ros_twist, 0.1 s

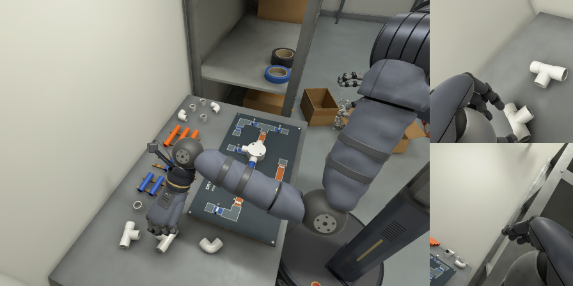R 259 -101 152, 61 61 -50, 36 35 86, 96, tips 15 -12 123, 21 106 124, 4 106 125, -13 107 122, -28 104 102. L 278 648 77, 1 -1 -100, 31 -95 1, 23, tips 15 -20 124, 15 -73 125, 6 -43 74, -10 -40 66, -21 -39 60. Camera -36 718 700, 54 -41 -73, -61 -79 -1

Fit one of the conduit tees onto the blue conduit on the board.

right_twist: {linear: {x: 0.000, y: 0.000, z: 0.000}, angular: {x: 0.00, y: 0.00, z: 0.00}}
right_gripper: {position: 0.096}
right_thumb: {thumb_x: 0.000, thumb_y: 0.000, thumb_z: 0.000}
right_index: {index_x: 0.000, index_y: 0.000, index_z: 0.000}
right_middle: {middle_x: 0.000, middle_y: 0.000, middle_z: 0.000}
right_ring: {ring_x: 0.000, ring_y: 0.000, ring_z: 0.000}
right_little: {little_x: 0.000, little_y: 0.000, little_z: 0.000}
left_twist: {linear: {x: -0.003, y: 0.046, z: -0.033}, angular: {x: 0.02, y: -0.01, z: 0.21}}
left_gripper: {position: 0.024}
left_thumb: {thumb_x: 0.000, thumb_y: 0.000, thumb_z: 0.000}
left_index: {index_x: 0.000, index_y: 0.000, index_z: 0.000}
left_middle: {middle_x: 0.000, middle_y: 0.000, middle_z: 0.000}
left_ring: {ring_x: 0.000, ring_y: 0.000, ring_z: 0.000}
left_little: {little_x: 0.000, little_y: 0.000, little_z: 0.000}
